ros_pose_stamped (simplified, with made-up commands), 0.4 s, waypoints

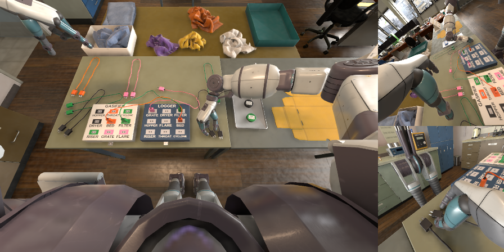R 327 -123 22, -53 -33 -78, -51 86 -2, 19, tips 22 30 154, 23 86 155, 9 54 93. L 560 467 348, 0 0 -100, -26 97 0, 85, tips 22 14 152, 22 -129 153, 8 -54 93. Base. Head 0 69. Camera 91 -1 697, 36 0 -93, 0 -100 0
right_pose: {position: {x: 0.3274, y: -0.1232, z: 0.0225}, orientation: {x: 0.246, y: -0.911, z: 0.097, w: 0.317}}
right_gripper: {position: 0.0192}
right_thumb: {thumb_x: 0.0215, thumb_y: 0.0305, thumb_z: 0.1537}
right_index: {index_x: 0.0225, index_y: 0.0859, index_z: 0.1550}
right_middle: {middle_x: 0.0090, middle_y: 0.0542, middle_z: 0.0929}
left_pose: {position: {x: 0.5596, y: 0.4673, z: 0.3479}, orientation: {x: -0.131, y: 0.991, z: 0.002, w: 0.001}}
left_gripper: {position: 0.0854}
left_thumb: {thumb_x: 0.0215, thumb_y: 0.0139, thumb_z: 0.1518}
left_index: {index_x: 0.0218, index_y: -0.1294, index_z: 0.1525}
left_middle: {middle_x: 0.0083, middle_y: -0.0545, middle_z: 0.0931}
base: {forward: 0.0000, left: 0.0000, turn_left: 0.000}
head: {pan: -0.001, tilt: 1.198}

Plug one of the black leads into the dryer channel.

right_pose: {position: {x: 0.3268, y: -0.1233, z: 0.0179}, orientation: {x: 0.247, y: -0.909, z: 0.099, w: 0.320}}
right_gripper: {position: 0.0184}
right_thumb: {thumb_x: 0.0208, thumb_y: 0.0312, thumb_z: 0.1528}
right_index: {index_x: 0.0222, index_y: 0.0850, index_z: 0.1549}
right_middle: {middle_x: 0.0089, middle_y: 0.0549, middle_z: 0.0923}
left_pose: {position: {x: 0.5604, y: 0.4672, z: 0.3482}, orientation: {x: -0.131, y: 0.991, z: 0.002, w: 0.001}}
left_gripper: {position: 0.0853}
left_thumb: {thumb_x: 0.0215, thumb_y: 0.0136, thumb_z: 0.1519}
left_index: {index_x: 0.0226, index_y: -0.1295, index_z: 0.1525}
left_middle: {middle_x: 0.0084, middle_y: -0.0539, middle_z: 0.0935}
base: {forward: 0.0002, left: -0.0004, turn_left: -0.001}
